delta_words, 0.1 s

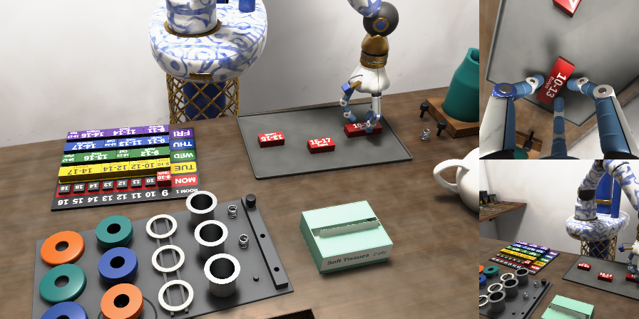R 315 670 912, 2 100 -9, -22 9 97, 39, tips 0 -36 148, 20 12 146, -20 11 146. Base. Camera 706, 1 66 75, 100 -1 0

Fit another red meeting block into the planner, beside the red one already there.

R down 7 away 1 open 1i500500500m500500500 B500500500
